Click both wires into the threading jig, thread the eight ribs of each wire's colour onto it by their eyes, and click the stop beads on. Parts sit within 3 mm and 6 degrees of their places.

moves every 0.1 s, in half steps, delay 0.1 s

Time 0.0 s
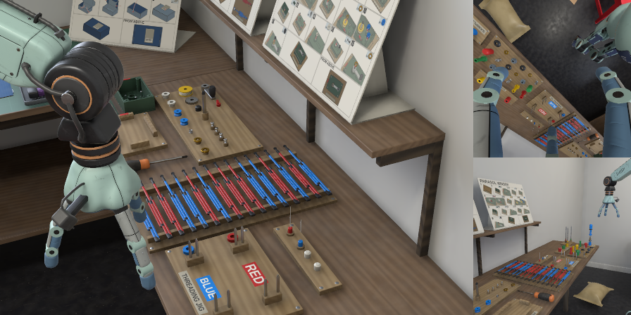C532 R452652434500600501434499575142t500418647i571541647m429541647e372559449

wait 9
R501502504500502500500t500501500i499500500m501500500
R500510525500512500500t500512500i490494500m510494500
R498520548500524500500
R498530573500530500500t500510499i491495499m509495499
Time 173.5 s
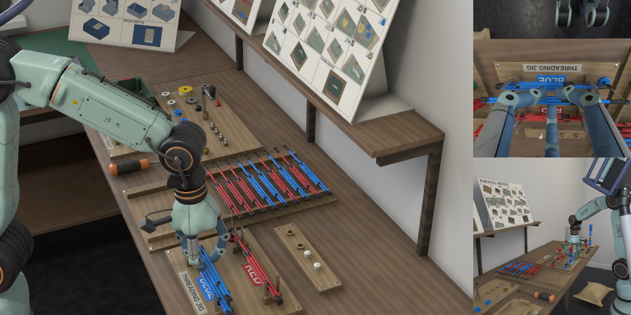C532 R474721508507600500514499599018t500483645i513505645m482510646e391624518

hold
R498500500
R498504500498502500500
R498510500
R500516500500500500500
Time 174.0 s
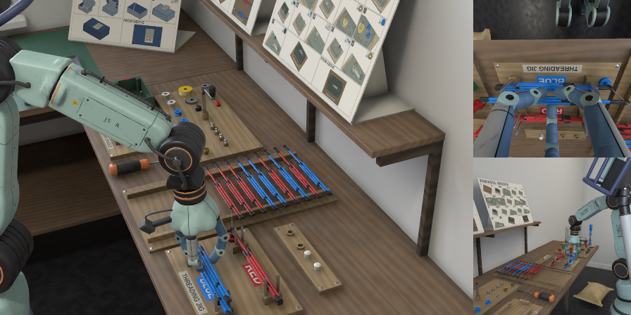C532 R474721508507600499515500599018t500483645i513505645m482510646e391623517

R500522498
R500526498
R500524500
R500520500
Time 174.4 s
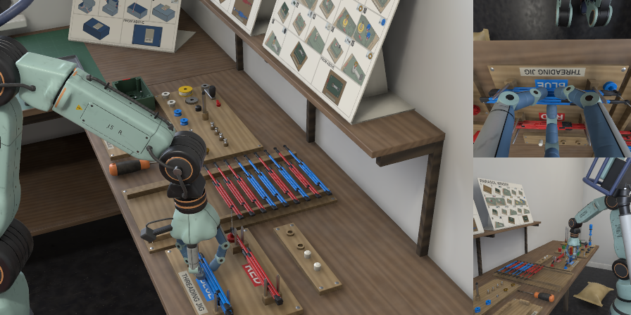C532 R474726508507600500515499599018t500483645i513505645m482510646e393624517

R498514500
R500508500m507497498
hold
R500502500
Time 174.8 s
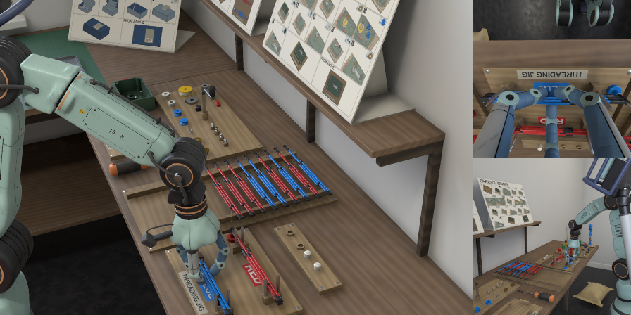C532 R474729508507600500515499599018t500483645i513505645m482510647e394624517

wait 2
Rt500501500i497500499m505497498
Ri499500500m502499500
Rt500499500i501501500m499501500
Rt500497500i503502500m497502500
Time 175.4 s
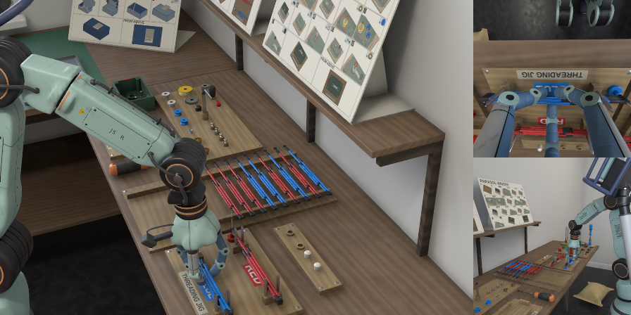C532 R474729508507600500515499599019t500483646i513505645m482510647e395624517

Rt500495500i504502500m497502500
Ri503502500
Ri505504500m499500499
Rt500499501i504504501
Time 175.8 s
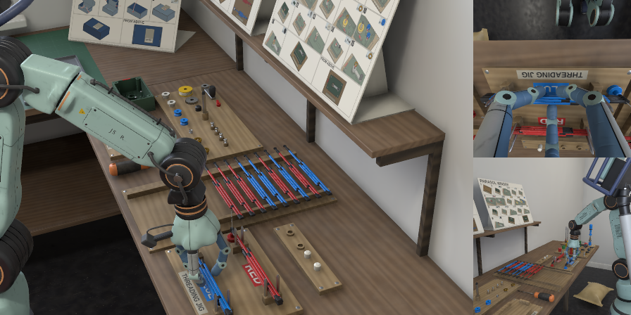C532 R474729508507600500515499599025t500479646i516507645m479512647e395624517

Rt500499501m501500499
R500498500t500499501i502502501
R500494500t500499500
R500478500
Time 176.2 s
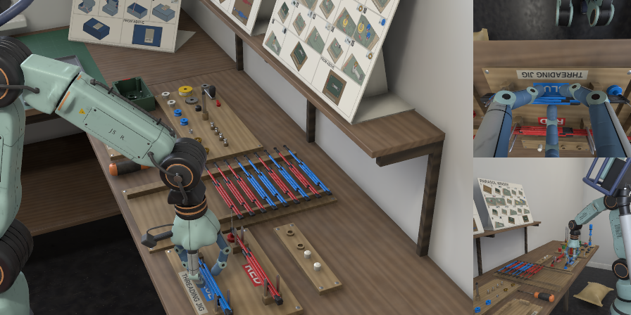C532 R474729508507600500515499599030t500477646i520511646m479512646e395624517

R500458502
R501434510i500501500
R503424525
R506446555
